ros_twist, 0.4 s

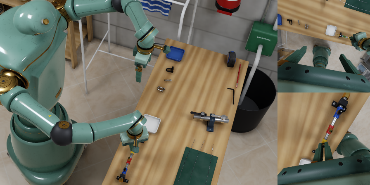R 595 -164 65, 0 0 -100, -80 -60 0, 8. L 548 60 322, 0 0 -100, 0 -100 0, 110. Camera 852 -1024 1656, -17 58 -80, 94 34 4

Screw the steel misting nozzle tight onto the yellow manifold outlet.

right_twist: {linear: {x: -0.001, y: 0.000, z: 0.000}, angular: {x: -0.02, y: 0.01, z: -1.29}}
right_gripper: {position: 0.023}
left_twist: {linear: {x: 0.000, y: 0.000, z: 0.000}, angular: {x: 0.00, y: 0.00, z: 0.00}}
left_gripper: {position: 0.110}
